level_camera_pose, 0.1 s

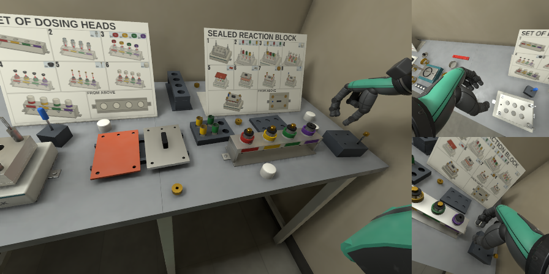R 408 249 405, 0 100 1, -22 -1 98, 25, tips 15 27 125, 24 67 126, 7 67 126, -10 40 66, -21 39 60. L -565 54 212, 35 93 11, 80 -23 -55, 44, tips 15 -17 124, 21 -76 125, 4 -76 125, -12 -76 122, -28 -78 110. Base. Head -26 30. Camera 390, 7 67 74, 99 -10 0
R602562351500600501478499598025t500500500i500500500m500500500r500500500l500500500 L359513303535593511580477445044t500500500i500500500m500500500r500500500l500500500 B500500500 E500500

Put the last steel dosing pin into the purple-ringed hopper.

R615564352501600501478499598025m500501500r500501499 Lt500501500
